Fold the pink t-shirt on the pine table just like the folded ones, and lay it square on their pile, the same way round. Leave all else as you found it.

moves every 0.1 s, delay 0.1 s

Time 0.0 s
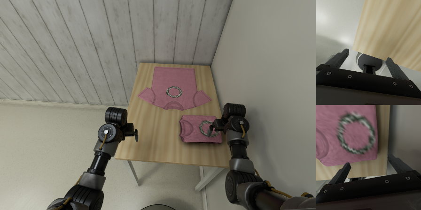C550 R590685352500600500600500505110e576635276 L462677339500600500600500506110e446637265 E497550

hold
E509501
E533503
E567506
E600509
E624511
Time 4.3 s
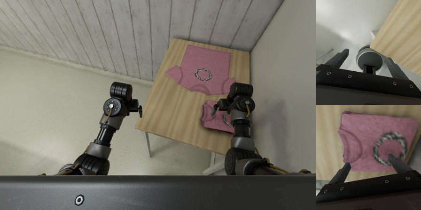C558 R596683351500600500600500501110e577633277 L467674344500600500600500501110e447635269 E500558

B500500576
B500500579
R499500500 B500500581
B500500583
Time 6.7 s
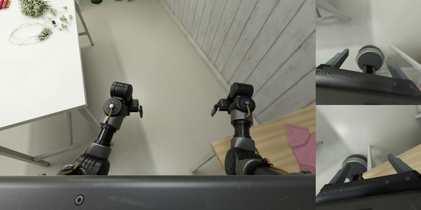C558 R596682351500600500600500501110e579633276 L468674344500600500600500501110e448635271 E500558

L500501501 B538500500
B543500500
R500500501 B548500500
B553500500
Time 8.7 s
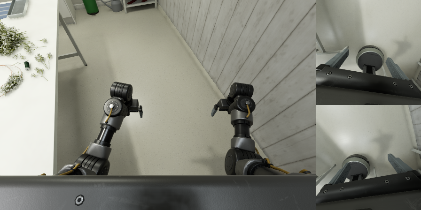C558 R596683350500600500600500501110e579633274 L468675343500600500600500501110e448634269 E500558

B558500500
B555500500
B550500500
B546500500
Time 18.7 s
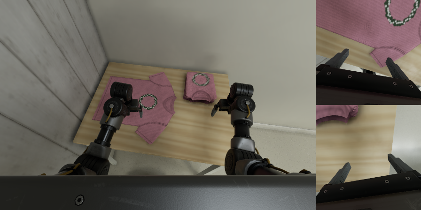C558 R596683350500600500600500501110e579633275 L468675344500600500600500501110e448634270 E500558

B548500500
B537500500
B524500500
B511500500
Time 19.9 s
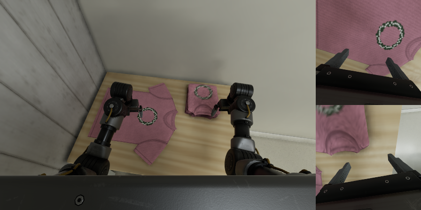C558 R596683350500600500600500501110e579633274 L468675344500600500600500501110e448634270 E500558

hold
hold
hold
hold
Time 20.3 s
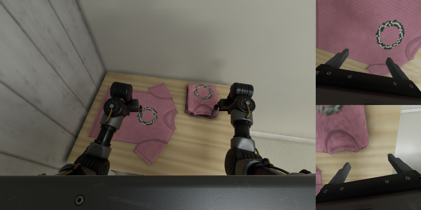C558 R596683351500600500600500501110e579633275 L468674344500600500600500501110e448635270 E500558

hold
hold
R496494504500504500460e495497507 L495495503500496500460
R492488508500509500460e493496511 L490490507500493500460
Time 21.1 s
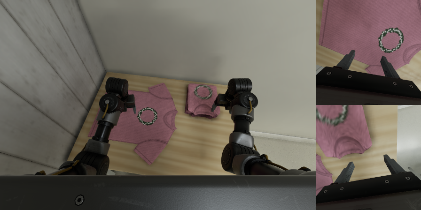C558 R593678354500600500599500488088e576631279 L464671347500600500599500511076e448633273 E500558

R485483511500514500500 L485486513500488500500
R484483511500515500500 L484487513500488500500
R483482512500515500500 L483486514500487500500
R482482512500515501500 L483486513500487500500
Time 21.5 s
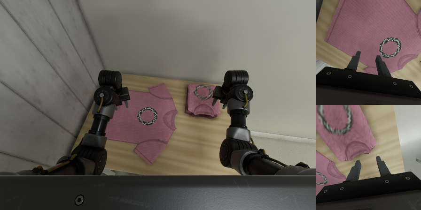C558 R587670359500600500594500466045e574629284 L457664352500600500596500529045e445631278 E500558

R481483511500516501500 L483486514500487500500
R480483511500517500500 L483487515500487500500
R479484511500517500500 L483487516500486501500
R479485511500517500500 L483488516500486501500
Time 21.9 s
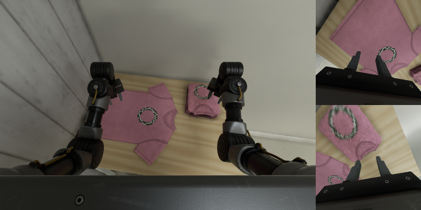C558 R580663363500600500585500448045e572626288 L451659357501600500589500545045e442628285 E500558

R478487510500516500500 L483489517500486500500
R477487510500517500500 L482490517500486500500
R476488509500517500500 L482491517500486500500
R475488508500517500500 L483491517500486500500
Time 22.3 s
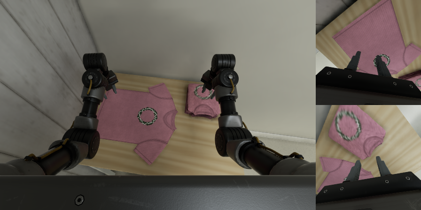C558 R570657368500600500568500426045e570623293 L442654365500600500577500564045e439624292 E500558

R474489508500517500500 L484491518501486500500
R474490508500517500500 L484492518501486500500
R475491508500516501500 L484492518500486500500
R474490508500516501500 L484492518500486500500
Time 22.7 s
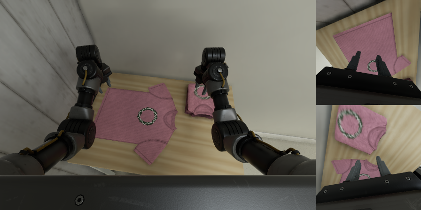C558 R559652371501600500548500412045e567620297 L436651372500600500562500578045e436619298 E500558

R473491507500516500500 L485493518500486500500
R473492507500516500500 L486494518500487501500
R473493507500515500500 L487494518500487501500
R473493507500515500500 L487495517501488500500
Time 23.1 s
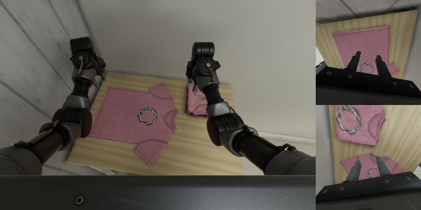C558 R549649374500600500528500404045e562616302 L430648379501600499548500588045e433612306 E500558

R474494506500514500500 L487495517501488500500
R474495505501514500500 L488496517500489500500
R475496504501513500500 L489496516500489500500
R476496505500512500500 L490497515500490500500
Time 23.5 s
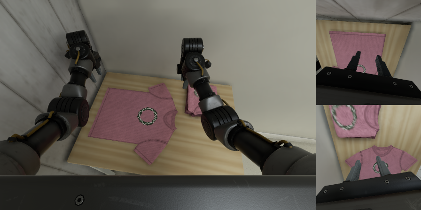C558 R537646377500600500505500400045e557612305 L424646387500600499530500596045e432604312 E500558

R477497504500511501500 L490497515501490501500
R479497503500511500500 L491498514501491501500
R487498502500507500500 L494499508
R495499501 L498499503500498500500
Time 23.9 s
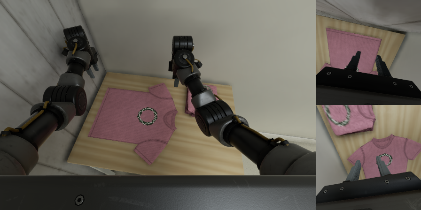C558 R527645379500600500488500401045e551607308 L420645393500600500516500599045e431596318 E500558

hold
hold
hold
R500501500 L500501499
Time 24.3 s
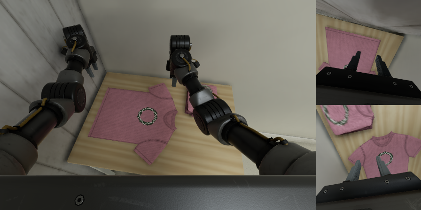C558 R526645379500600500486500401045e550607308 L419645394500600500514500599045e431595319 E500558

R500505500e500507498 L500505500e501505500
R500511499e500513498 L500511500e501511500
R500516499e500519499 L501516500e500517500
R501521500e500521500 L501520500e500521500
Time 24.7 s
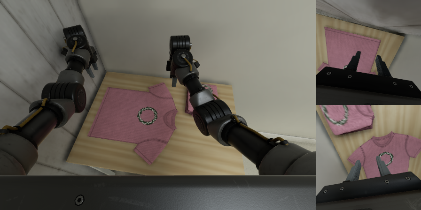C558 R526645379500600500486500401045e550608308 L419645394500600500514500599045e432596319 E500558

R500526500e500523499 L500526500e501523500
R500527500e500523499 L500527500e501523500
R500525500e500523499 L500525500e501522500
R500523500e500522499 L500523500e500522500
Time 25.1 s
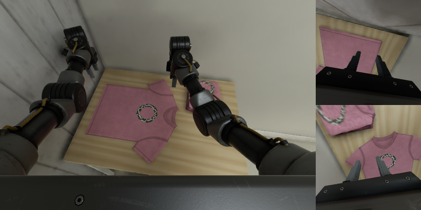C558 R526646379500600500486500401045e550607308 L419646394500600500514500599045e432595318 E500558

R500521500e500522500 L500521500e500522500
R500522500e500522500 L500522500e500523500
R500521500e501522500 L499521500e500523500
R500522500e501522500 L500522499e500523500
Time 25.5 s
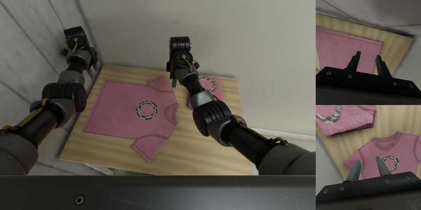C558 R526647379500600500486500401045e550608308 L419647394500600500514500599045e432595319 E500558

R500521500e500522500 L500521500e500522500
R500522499e500523500 L500522500e500522500
R500522499e500523500 L500521500e500522500
R500523500e500523500 L500523499e500523500
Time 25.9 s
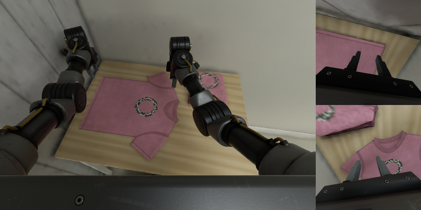C558 R526646379500600500486500401045e550608308 L419647394500600500514500599045e432595319 E500558

R500523500e500523500 L500523500e500523500
R500522500e500523500 L500523500e500523500
R500521500e500522500 L500521500e500523500
R500522500e500522500 L500522500e500523500
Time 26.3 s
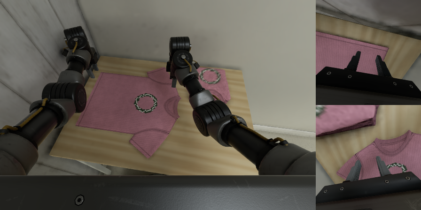C558 R526646379500600500486500401045e550608307 L419647394500600500514500599045e432595319 E500558

R500521500e500522500 L500521500e500523500
R500517500e501521501 L500517500e499522500
R500510500e501515501 L500510500e499516500
R500505499 Le500507500
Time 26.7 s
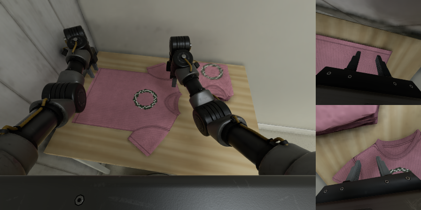C558 R526646379500600500486500401045e550607308 L419646394500600500514500599045e432595318 E500558

hold
hold
hold
hold
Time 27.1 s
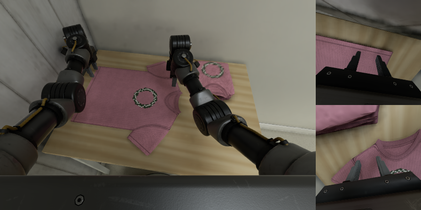C558 R526645379500600500486500401045e550607308 L419645394500600500514500599045e431595319 E500558

R500504500 L500505500
R500507500 L501508499
R500509500 L501510499
R500510500 L501510500
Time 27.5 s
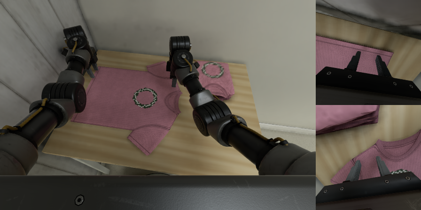C558 R526646379500600500486500401045e550608308 L419646394500600500514500599045e432595318 E500558

R500511500 L500511500
R500511500 L500511500
R500510500 L500510499
R500508500 L501508499501500499500
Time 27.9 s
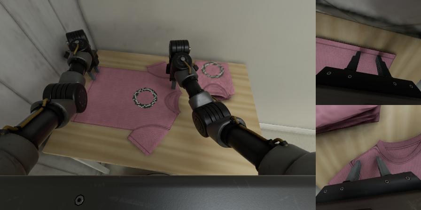C558 R526651379500600500486500401045e549608307 L419651394500600500514501599045e432595318 E500558

R500505500
L500502500500500500500
R500502500
hold
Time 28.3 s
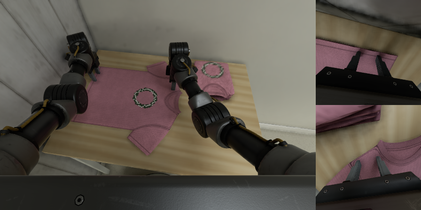C558 R526653379500600500486500401045e549608307 L420653394501600501514499599045e433596318 E500558

hold
R500502500500500500497 L500503500500500500497
R500503500
R500503500500500500497
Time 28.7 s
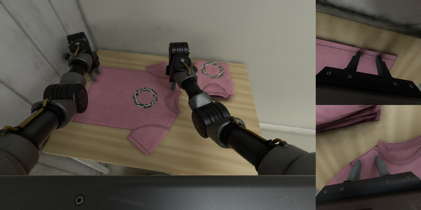C558 R526653379500600500486500401043e549609307 L419653394500600500514500599045e433596319 E500558

L500504500500500500497
R501503500500500500497
L500503500500500500497
R501503501500500500497
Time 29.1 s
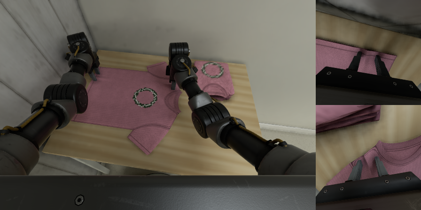C558 R526653379500600500486500401038e549609307 L419653394500600501514499599038e433596319 E500558

L500504500500500500497
R500503501500500500497
L500503500499500500497
R500503500500500500497
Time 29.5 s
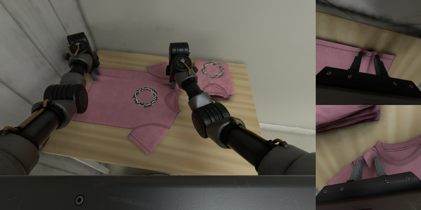C558 R526653379499600500486500401032e549609307 L419653394500600501514499599033e433596319 E500558

L500504500500500500497
R501503500500500499497
L500503500500500500497
R501503501500500500497
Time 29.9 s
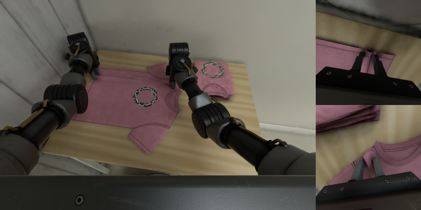C558 R526653379500600501486501401027e549609307 L419653394500600501514499599027e433596318 E500558

L500504500500500500497
R501503501500500500497
L500503500499500500497
R500503501500500499497
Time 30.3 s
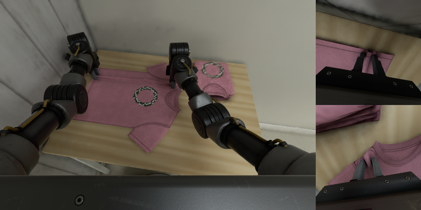C558 R526653379499600501486501401022e549609307 L419653394500600501514499599022e433596318 E500558

L500504500500500500497
R501503500500500500497
L500503500500500499497
R501503500499500500497
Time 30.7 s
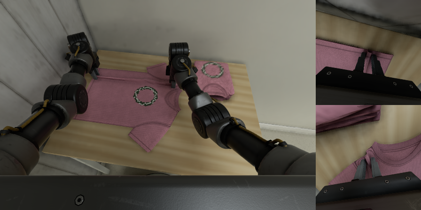C558 R526652379500600501486501401016e549609307 L420653394500600501514499599017e433596318 E500558

L500504500499500500497
R500503501500500500497
L500503500500500500497
R501503500500500500497
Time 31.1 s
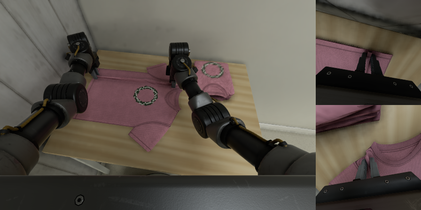C558 R526653379499600501486500401011e549609307 L420653394500600500514500599013e433596319 E500558

L500504500500500500497
R501503500500500499497
L500503500499500500497
hold
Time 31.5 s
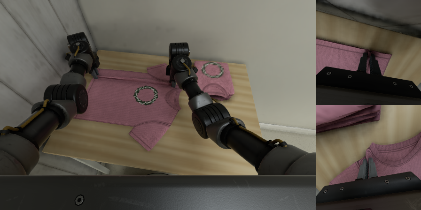C558 R526652379500600501486501401004e549609306 L420653394500600501514499599007e433596318 E500558

R500503501499500500500
hold
R501503500500500500507
hold
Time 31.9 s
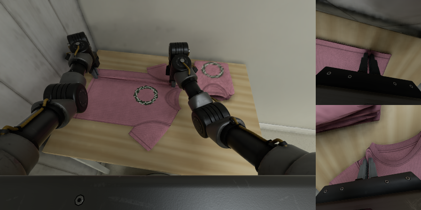C558 R526652379500600500486500401004e549609307 L420653394500600500514500599007e433596319 E500558

hold
hold
R500503501499500500490
hold
hold
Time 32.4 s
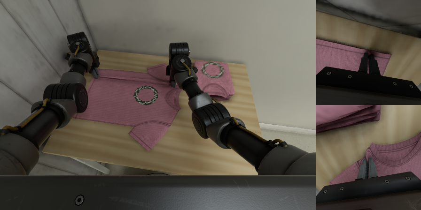C558 R526652379500600500486500401005e549609307 L420653394500600500514500599007e433596319 E500558

R501502500
R501498501501500500500 L500498500501500500500
R501492501502500499500 L500493501502500500500
R501487502503500499500 L500487501503500500500
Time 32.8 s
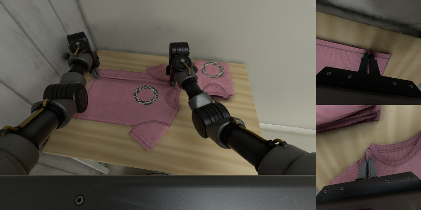C558 R526652379500600501486500401004e549609306 L420652394500600501514499599006e433596318 E500558

R500483501504500500500 L500483501503500499495
R500482501504500500500 L500482501503500499500
R501483502503500499500 L500483502503500499500
R501485502502500499500 L500485502503500500500
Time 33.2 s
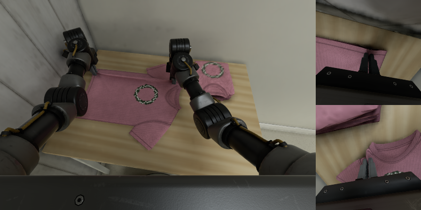C558 R526646380500600506486506401004e551609306 L420646395501600505514495599004e432598317 E500558

R500487502502500500500 L500487502503500500500
R500492501502500500500 L500492500
hold
hold
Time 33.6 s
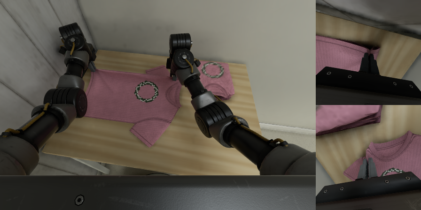C558 R526641380501600509486509401004e552609307 L420641395501600509514491599004e431599316 E500558

hold
hold
hold
hold
R500498499 L500498500
